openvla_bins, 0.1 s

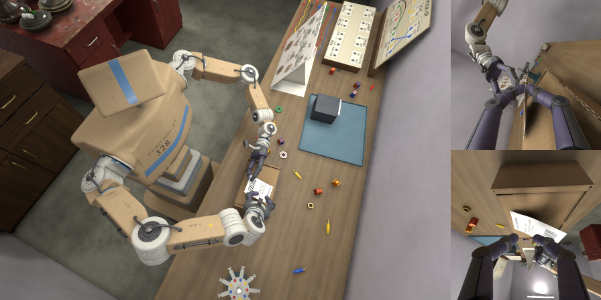R 138 177 848, 29 -21 93, -91 -36 20, 24, tips 0 -21 146, 0 20 147. L 104 113 893, -35 85 -41, -46 22 86, 0, tips 0 6 145, 0 -7 146. Base. Camera 1785, -3 -44 -90

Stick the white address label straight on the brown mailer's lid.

130 125 132 128 128 128 49 128 128 128 128 128 128 128 128 129 132 117 133 0 128 128 128 128 128 128 128 128 128
